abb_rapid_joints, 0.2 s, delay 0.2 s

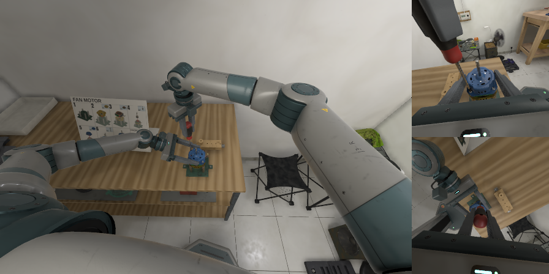R joints 83 -14 -91 69 -97 88 20, 554 228 1114, 0 0 -100, 89 -46 0, 31. L joints 31 58 -63 99 125 -33 96, 531 188 973, 23 -85 -47, -97 -26 0, 83. Torso joints 923. Base. Head 16 51. Camera 130 25 1643, 61 18 -78, 28 -96 0
T_ROB_R: MoveAbsJ [83.0,-13.9,-90.9,68.8,-96.6,88.2,20.1], vmax, fine, tool0;
T_ROB_R: g_MoveTo 31.1;
T_ROB_L: MoveAbsJ [30.7,57.5,-63.0,99.1,125.0,-32.9,96.4], vmax, fine, tool0;
T_ROB_L: g_MoveTo 82.5;
Set_torso [923.5];
Set_base [0.0,0.0,0.0];
Set_head [16.2,50.6];

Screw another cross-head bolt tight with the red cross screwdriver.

T_ROB_R: MoveAbsJ [84.3,-14.0,-92.7,69.0,-95.0,86.8,-44.0], vmax, fine, tool0;
T_ROB_R: g_MoveTo 0.1;
T_ROB_L: MoveAbsJ [30.7,57.5,-63.0,99.0,125.0,-32.9,96.4], vmax, fine, tool0;
T_ROB_L: g_MoveTo 72.5;
Set_head [16.4,50.6];
